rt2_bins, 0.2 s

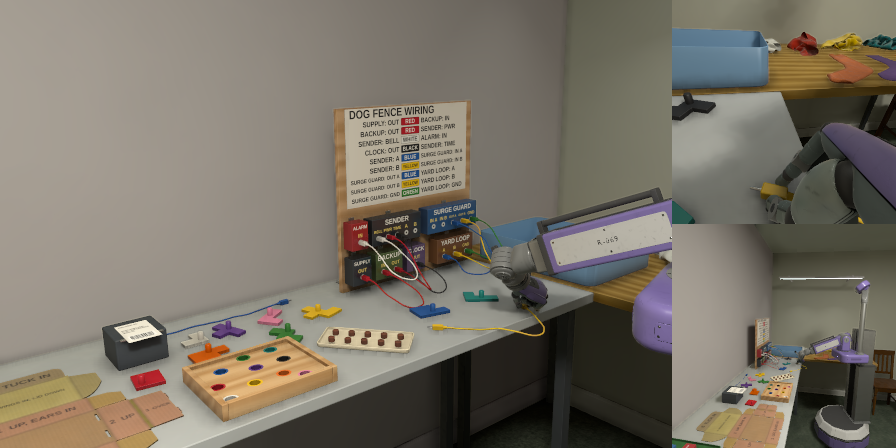R 517 -222 14, 42 -37 -83, -70 -72 -3, 0, tips 16 37 122, 16 61 122, 7 32 78, -8 29 70, -16 30 61. Base. Camera -119 1323 626, 63 -75 -22, -77 -64 -3

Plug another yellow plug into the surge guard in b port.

0 129 128 134 128 128 128 255 128 128 128 128 128 128 128 127 126 128 128 126 127 129 127 128 128 128
